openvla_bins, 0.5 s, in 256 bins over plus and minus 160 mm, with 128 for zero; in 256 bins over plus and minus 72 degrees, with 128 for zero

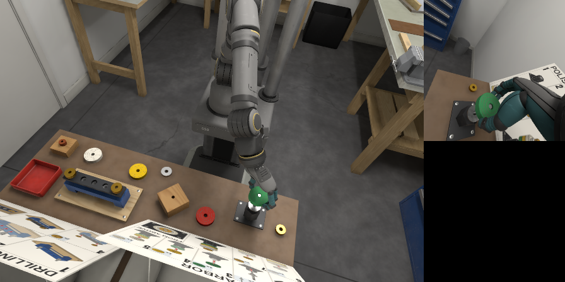R 127 144 693, -9 63 77, 56 67 -49, 48, tips 12 9 105, 19 70 105, 5 70 105. Base. Camera 740, 9 -64 -77

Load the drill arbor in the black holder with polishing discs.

125 148 152 128 128 128 104 129 126 129 128 128 128 128 129 128 128 128 128
